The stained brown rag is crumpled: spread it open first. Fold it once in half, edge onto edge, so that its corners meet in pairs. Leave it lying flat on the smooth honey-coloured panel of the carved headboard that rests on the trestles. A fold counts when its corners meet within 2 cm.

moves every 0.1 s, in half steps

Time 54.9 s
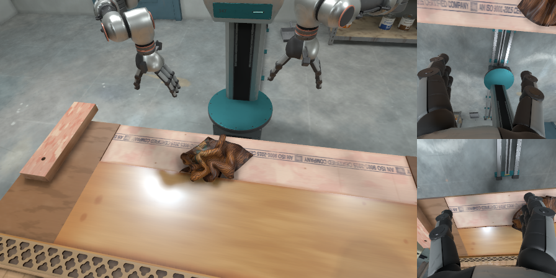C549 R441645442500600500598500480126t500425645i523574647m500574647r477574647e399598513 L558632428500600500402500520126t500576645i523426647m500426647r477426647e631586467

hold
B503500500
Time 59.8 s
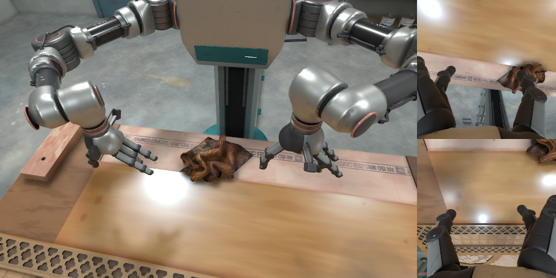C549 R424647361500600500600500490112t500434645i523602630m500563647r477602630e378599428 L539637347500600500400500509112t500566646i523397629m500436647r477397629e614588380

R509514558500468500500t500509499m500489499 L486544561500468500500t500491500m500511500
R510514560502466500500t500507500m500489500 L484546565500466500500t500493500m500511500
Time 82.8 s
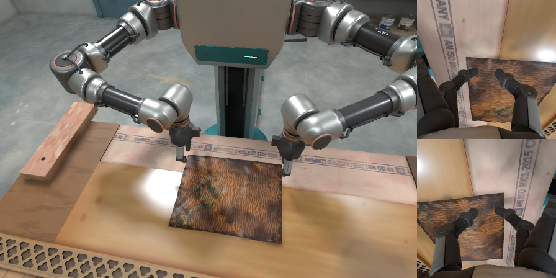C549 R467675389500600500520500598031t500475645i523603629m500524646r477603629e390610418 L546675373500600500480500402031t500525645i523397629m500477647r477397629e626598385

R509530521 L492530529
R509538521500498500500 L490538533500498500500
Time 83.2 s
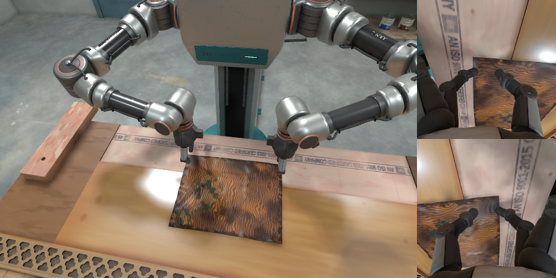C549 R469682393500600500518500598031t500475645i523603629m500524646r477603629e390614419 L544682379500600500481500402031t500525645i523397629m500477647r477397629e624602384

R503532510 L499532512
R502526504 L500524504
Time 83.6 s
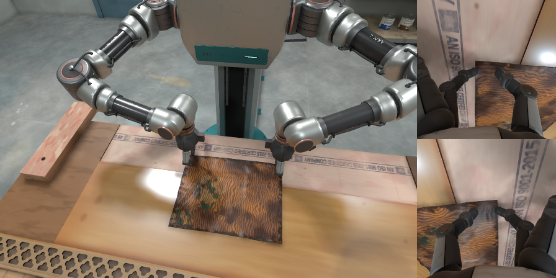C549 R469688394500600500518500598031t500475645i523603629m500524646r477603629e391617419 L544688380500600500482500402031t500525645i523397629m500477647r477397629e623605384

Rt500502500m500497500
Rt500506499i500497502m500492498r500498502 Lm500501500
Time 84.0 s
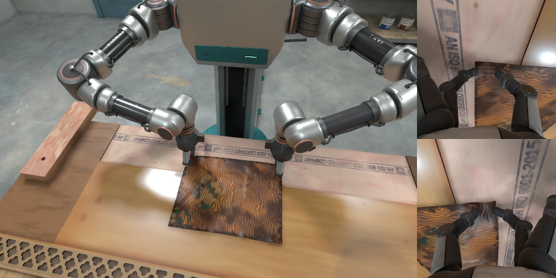C549 R469688394500600500518500598021t500478644i523600631m500517645r477601631e391618419 L544688380500600500482500402030t500525645i523397629m500477647r477397629e623605384

Ri500494505m500494499r500493505
Rt500505500i500494505m500496500r500494505 Lt500499500m500502500
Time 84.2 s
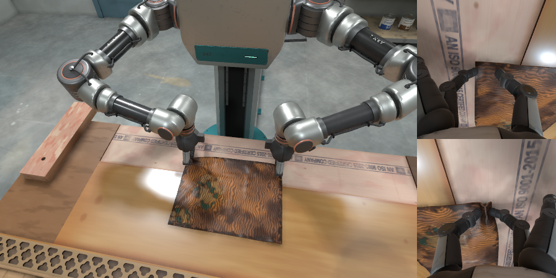C549 R469688394500600500518500598011t500482643i523597634m500512643r477597634e391618419 L544688381500600500482500402030t500525645i523397629m500477647r477397629e623605384

Rt500509498i500493505m500490497r500493505 Lt500496500m500505500
Rt500512496i500493505m500485493r500493504
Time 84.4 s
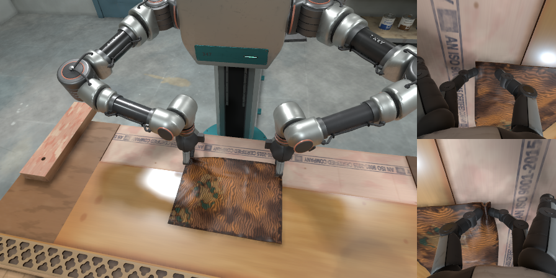C549 R469688394500600500518500598006t500485643i523593637m500509643r477594637e391618419 L544688381500600500482500402028t500524645i523397629m500478646r477397629e623605384

Rt500512496m500485494r500494504 Lt500496500m500505500
Rt500511496i500495503r500493504 Lt500496500m500505500
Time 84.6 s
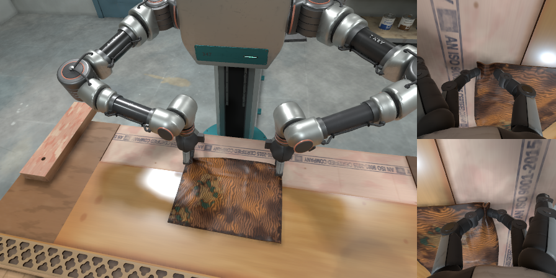C549 R469688394500600500518500598002t500487642i523589640m500507642r477589640e391618419 L544688380500600500482500402023t500522645i523397629m500481646r477397629e623605384

Rm500486494r500493504 Lt500496500m500505500
Rt500512496i500497502 Lt500496500m500505500
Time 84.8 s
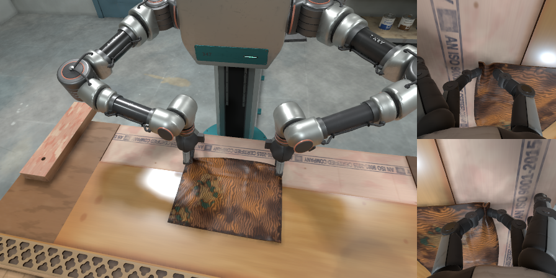C549 R469688394500600500518500598002t500487643i523587641m500507643r477585642e391618419 L544688380500600500482500402019t500520645i523397629m500484646r477397629e623605384

Ri500497502m500485493r500495502 Lt500496500m500505500
Ri500497502r500496502 Lt500496500m500504500
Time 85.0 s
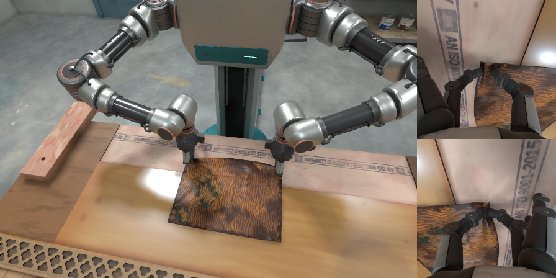C549 R469688394500600500518500598002t500488643i523586642m500507643r477582643e391618419 L544688380500600500482500402014t500518645i523397629m500486646r477397629e623605384

Rt500512495i500499500m500484493r500496502 Lt500496500m500504500
Lt500496500m500504500
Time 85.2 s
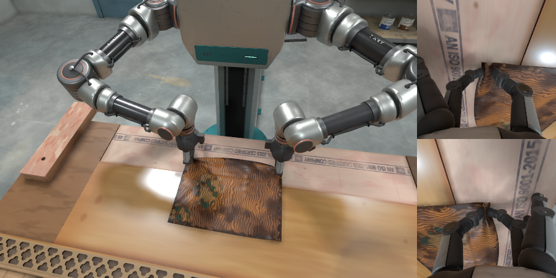C549 R469688394500600500518500598002t500488643i523584643m500507643r477580644e391618419 L544688380500600500482500402011t500517645i523397629m500488646r477397629e623605384

Lt500496500m500505500
Rt500513495i500497501m500483492 Lt500495500m500505500
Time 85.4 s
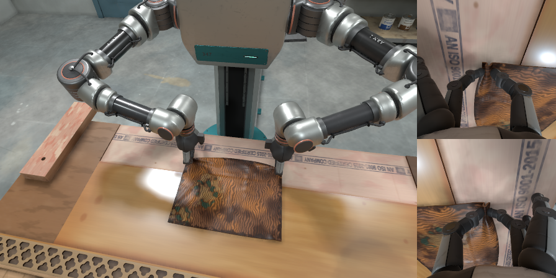C549 R469688394500600500518500598001t500488643i523584642m500507644r477578645e391618419 L544688380500600499482499402008t500516645i523397629m500490647r477397629e623605384

Ri500496502 Lt500495500m500505500
Ri500495502 Lt500497500m500506500
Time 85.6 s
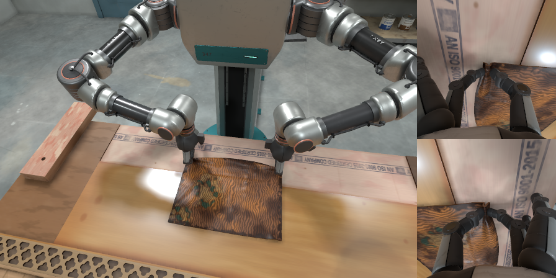C549 R469688394500600500518500598001t500488644i523582643m500507644r477578645e391618419 L544688380500600499482499402006t500515645i523397629m500491647r477397629e623605384

Ri500496502 Lt500500499m500507499
Rt500514494m500482491 Lt500496499m500506498
Ri500498501 Lt500489496i500503503m500514493r500504503
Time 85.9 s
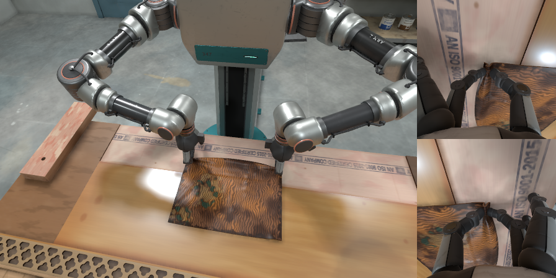C549 R469688394500600500518500598001t500488644i523579645m500507644r477578645e391618419 L544688381500600500482500402004t500515645i523397629m500493648r477397629e623605384

Lt500483494i500506505m500522488r500506505
Lt500482492i500506505m500525486r500506505
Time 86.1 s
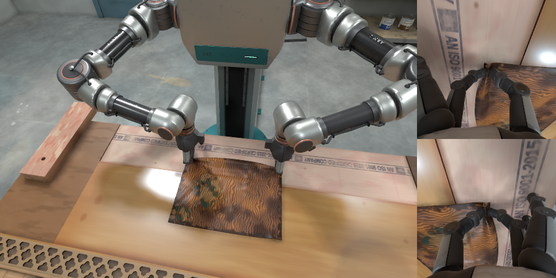C549 R469688394500600500518500598001t500488644i523578645m500508644r477578645e391618419 L544688380500600500482500402002t500513645i523399631m500493647r477400631e623605384

Li500506505r500506505
Li500506505r500506505
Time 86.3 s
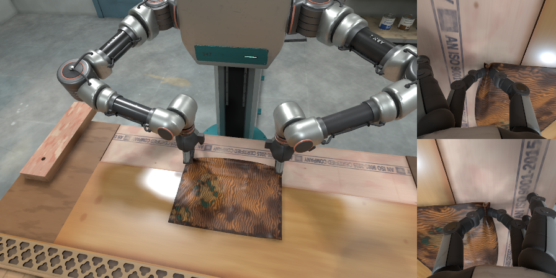C549 R469688394500600500518500598001t500488644i523578645m500508644r477578645e391618419 L544688381500600500482500402002t500513645i523403634m500493647r477403634e623605384

Li500506505r500507505
Li500507505r500507504
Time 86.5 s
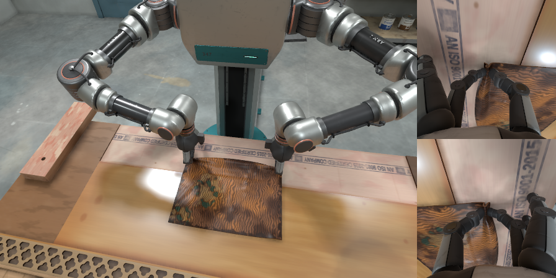C549 R469688394500600500518500598001t500488644i523578645m500508644r477578645e391618419 L544688381500600500482500402002t500513645i523406637m500493647r477407637e623605384

Lr500507504
Lr500507504
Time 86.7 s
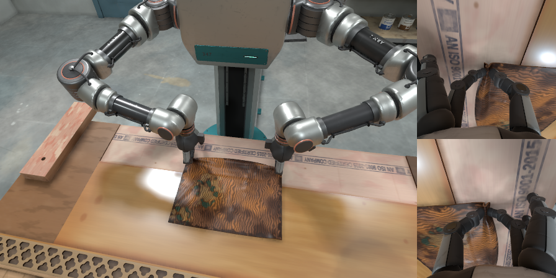C549 R469688394500600500518500598001t500488644i523578645m500508644r477578645e391618419 L544688381500600500482500402002t500513645i523410639m500493647r477412640e623605384

Li500503502r500507504
Lr500507504
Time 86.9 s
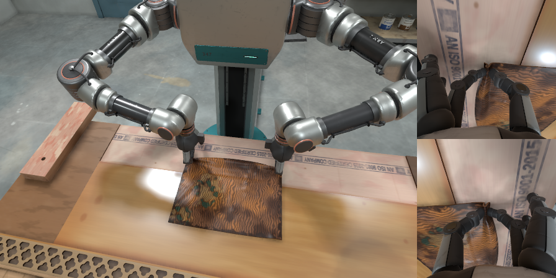C549 R469688394500600500518500598001t500488644i523578645m500508644r477578645e391618419 L544688381500600500482500402002t500513645i523411640m500493647r477415642e623605384

Lr500506503
hold
